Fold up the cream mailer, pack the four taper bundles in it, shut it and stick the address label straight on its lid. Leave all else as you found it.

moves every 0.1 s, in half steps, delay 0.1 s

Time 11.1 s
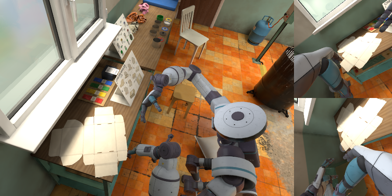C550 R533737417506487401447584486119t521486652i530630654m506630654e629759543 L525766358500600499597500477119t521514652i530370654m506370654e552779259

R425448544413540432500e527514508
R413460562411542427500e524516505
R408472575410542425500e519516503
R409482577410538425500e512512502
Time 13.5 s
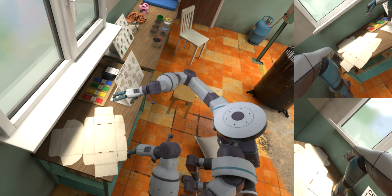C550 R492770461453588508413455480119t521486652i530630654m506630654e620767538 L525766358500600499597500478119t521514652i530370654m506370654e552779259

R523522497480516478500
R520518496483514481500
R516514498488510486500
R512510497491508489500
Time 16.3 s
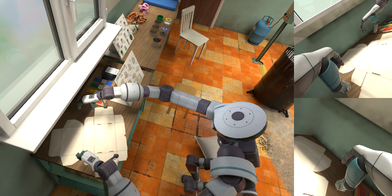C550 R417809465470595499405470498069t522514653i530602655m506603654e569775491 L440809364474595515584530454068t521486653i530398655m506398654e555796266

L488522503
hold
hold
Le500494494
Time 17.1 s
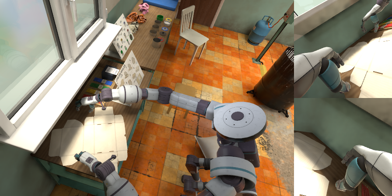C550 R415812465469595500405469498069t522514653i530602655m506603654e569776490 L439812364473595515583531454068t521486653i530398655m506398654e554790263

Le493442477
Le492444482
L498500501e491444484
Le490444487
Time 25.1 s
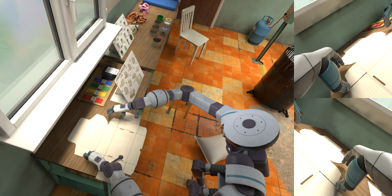C550 R475823461469595501405469502070t522512653i530602655m506603654e620789512 L449823369474595516582530451069t522487653i530398655m506398654e550756257

hold
hold
R494488512500500500500t500499500 L495474503500500500500
R489476523500498500500t499499500 L492450506
R488468526500492504500t499501500 L510444515498500496500
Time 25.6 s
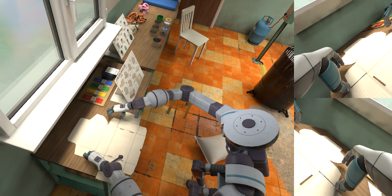C550 R474821463470595501405470502071t522511653i530602655m506603654e619788512 L448820370474595516582530451069t522487653i530398655m506398654e550754257

R495474518499484507500t499502500 L538466524494500492500t500499500
R497480508496474511500 L566484537492500488500e494474510
R498484501495466513500t500502500 L585500544490500485500e493478512
R500488500495464513500 L596508547490500483500e491484518
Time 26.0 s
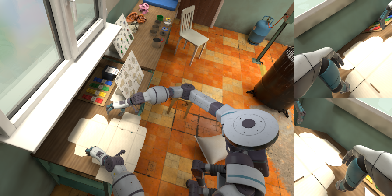C550 R473816465465594495407465489070t521512653i530602655m506603654e622785516 L457814375480597512583524450069t522487653i530398655m506398654e548749258

R500486500493462514500 L596508547490500483500e490486520
R498486501493462514500 L596506547490502483500e485486529
R498490501493464514500 L596508547487502482500e484486532
R497488499493464514500 L594508548487500482500e482486537
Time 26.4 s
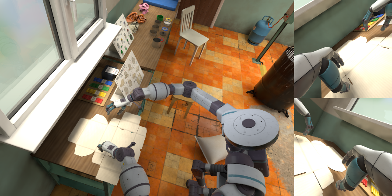C550 R472813465459590482417455467069t522513653i530602655m506603654e624782518 L477816385491599506585511449068t522486653i530398655m506398654e546747263

R497488499494464516500 L589510546490500483500e483488539
R500514496494464512500 L565532533492500488500e486504531
R499536494495468509500 L535552517497500493500e491518522
R498546492497480504500 L511556504
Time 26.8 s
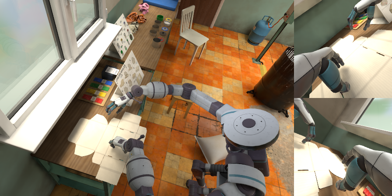C550 R472813464457585469431447450069t522513653i530602655m506603654e622791513 L493820393500600499586500449068t522486653i530398655m506398654e543747269

R497534495 L500538500500500500500
R501516497 L504516498503500510500
L510506497506500522500
L509504496508500527500
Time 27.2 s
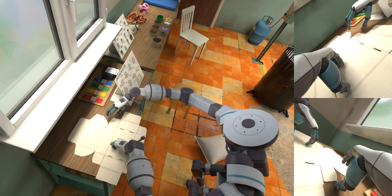C550 R472819463458584466435446447069t522513653i530602655m506603654e621794511 L493826393497600500586503449068t521486653i530397655m506398654e544751268

R497504495 L507504497508500527500t500501500
R491504471e489496496 L504504498506500517500
R485502450e483496493 Lt500501500
R487492444502500508500e490500494
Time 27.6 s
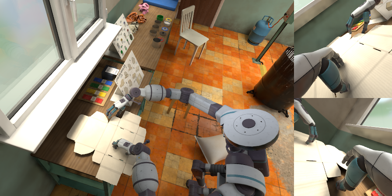C550 R471819459458584466435446447069t522513653i530602655m506603654e619794510 L494825393482598505584518449068t521486653i530397655m506398654e545754265

R497482457504500518500
R507472472508500527500
R511472481508500527500 L500506500499500498500i500500499
R502486490503500510500t503502500 L496508502497500488500
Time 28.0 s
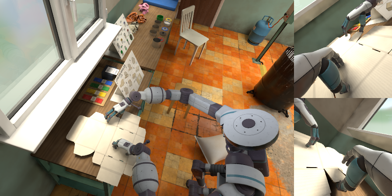C550 R471815452447579469443440444070t519512653i530602655m506603654e622796510 L494826393482598505584518449070t520488653i530397655m506398654e545754265

R489508496494500487500t504502501 L492510502494500478500t501498501e490478520
R481518498491500476500 L490512503492500475500
R482518500492502473500t503502500 L490514503492500475500t502499500
R487502495496502482500 L495516503494500483500t502498500
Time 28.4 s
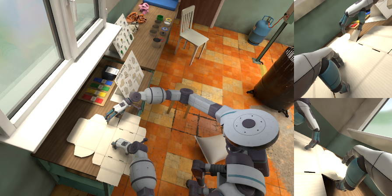C550 R469816451453582466438443446069t521513654i530602655m506603654e617794508 L493826393496600500586503449069t520487654i530398654m506397654e543750269

R490486489 L498516501i500500501
R494476483t500501500 L502518499t500499500
R492476479500500500500e489480501 Lt499500500
R490476474t499501500e487480500 L502520499m500499501
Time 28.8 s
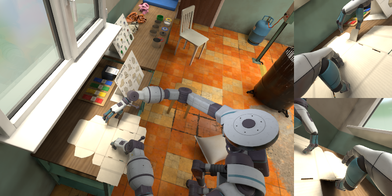C550 R468813448458584466435446447068t523514653i530602655m506603654e614790508 L493826393500600500586500449067t522486653i530398654m506398654e543750270

R487478468e482482495 L502522499t499501500
R485486459e480488492 L502524499m500498501
R482490453t499501500e476490487 L502526499
R480500450e477494484 Li501498500
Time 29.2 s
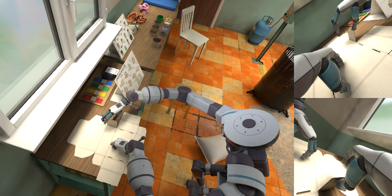C550 R466809441458584466435446447068t522514653i530602655m506603654e610787506 L493826393500600500586500449067t522486653i529399655m506399654e543750270

R480510450
R482522453 Lm500497501
R486528460 L502526499498502496500
R491522476 Lt499501500
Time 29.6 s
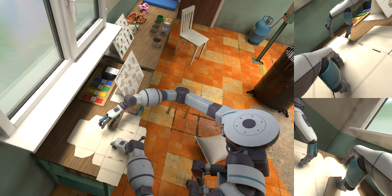C550 R463811431458584466435446447069t521514653i530602655m506603654e606788502 L493826393500600500586500449067t522486653i529398654m506398654e543750270

Rt501501500 Li501498501
R496504502 Lt499502500
hold
Rt501501500 Li501497500m500496501
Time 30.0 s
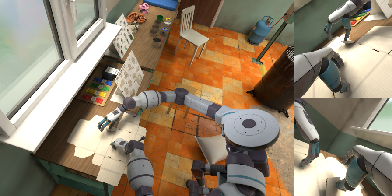C550 R462812429458584466435446447068t521514653i530602655m506603654e606789502 L493826393500600500586500449067t522486653i530398655m506398654e543750269

Rt502501500
R496506500
R494508501 Lt498502500
R494508501t501500500
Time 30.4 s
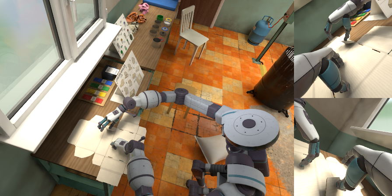C550 R462812429458584466435446447068t522514653i530602655m506603654e606789501 L493826393500600500586500449067t522486653i530398655m506398654e543750270

Lt498503500i502497500m501496502
hold
hold
R507474514497504504500t499499500 L494512501498508496500t498507499i500495500m501492502
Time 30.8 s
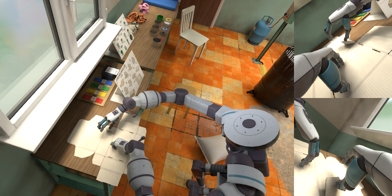C550 R462813429458584466435446447068t522514653i530602655m506603654e606789501 L493826393500600500586500449068t522486653i531397655m506398654e543750270

R518442529493510508500e534476539 L487496502498516496500t498511499i500491500m501487501
R530424539492514511500e547464553 L482482504498520496500t500512500i499486500m500481501
R537434531494514510500 L481474507499520498500i499491500m500481500
R545460516498516505500 L480480509499520498500t501503501i499497500m499496499
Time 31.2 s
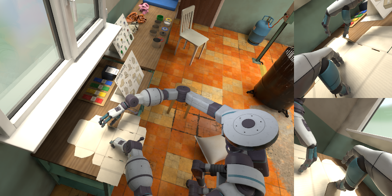C550 R466801435451580466434440454069t521514653i530602655m506603654e614783510 L490824394501600499581498441093t520498653i531385655m506383655e543747270

R554486501500518500500 L478492510502520499500t501500500i499501500m499504499
R556500493499520498500e548516526 L477500513502520499500i500502500e494494512
R561504493499522498500e551560509 L477504513500522500500
R571504495501526497500e554578501 L475502517500526500500
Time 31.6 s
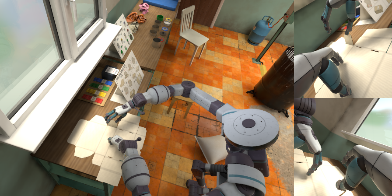C550 R476798435447580472429440463069t522514653i530602655m506603654e623785516 L486822396501600499571498430094t521499653i530385655m505384654e542746272

R581500497501530497500e556576497 L470502516500530500500m500501500
R590502494501534497500 L467502518502532499500
R598502491503536496500 L464504522502536499500
R600510481503536496500 L469508519502532499500
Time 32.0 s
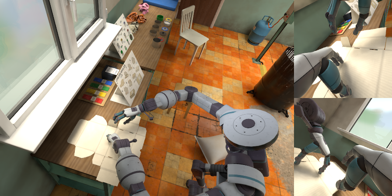C550 R493798435443581484422441479069t522514653i530602655m506603654e635800516 L480823399501600498555498416094t521499653i530385655m505385654e540748278

R595520466503534496500e528562475 L476506516501522502500
R589532449501532497500e516566464 L487510506501512502500
R583540438502530499500e504570452 L495510503
R581546433502528499500e497576442 L499514498
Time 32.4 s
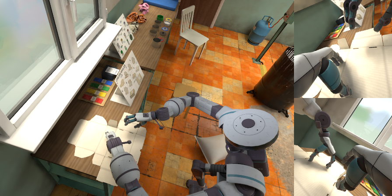C550 R513802429442582497418442498069t522514653i530602655m506603654e641814510 L476824402501600498542498409093t521499653i530385655m505385654e539751281

R580548431501528497500e493578435 L500514500e499500503
R567552432501526497500e490576427 L500512500
R551558436503524496500e488572424 L500510500
R527572441503520496500e491566425 L500512500
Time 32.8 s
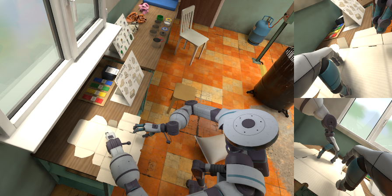C550 R528811417442581507420442513069t522514653i530602655m506603654e640829496 L476826402500600499542499409093t521499653i530385655m505386654e539752281

R507580446503516496500e492558428 L500514500m501499501
R482570462504512498500e487540444 L500514500
R461546479 L500516500
R449512496 L500518500m500498501
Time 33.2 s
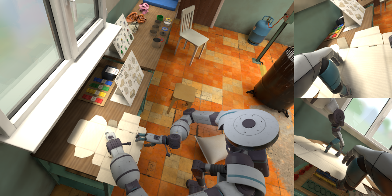C550 R528825408444582515421442521069t522514653i530602655m506603654e638837485 L475826402499600500542500409093t521499653i530385655m506386654e539752281

R453486503499500498500
R461462507e460482495 L501520497m500497501
R470446508t500504500e457476498 L501522497
R468438511t501508501e455474499 L502524499
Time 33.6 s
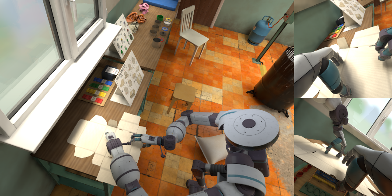C550 R520821408445582515421443521075t520507653i530602655m506603654e631835483 L475826402499600499542500409093t521498653i530385655m505386654e539752281

R459440511t502510501e453474498 L502528499m501498501
R449454513t502511501e454472497 Lt501500501
R440464518t502510500e458474496 Lt501500501
R434478520t503511500e465478497 Lm501497502
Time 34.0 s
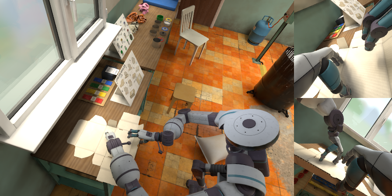C550 R513810410445582515421443521073t520509653i530602655m506603654e623829483 L475826402500600499543499409093t521498653i530385655m506386654e539752281

R430494520t502512500e471482496
R434506520t502512500e480486496 Lt501501500
R442518519t502512500e488492497
R485512525t501511499e511498515
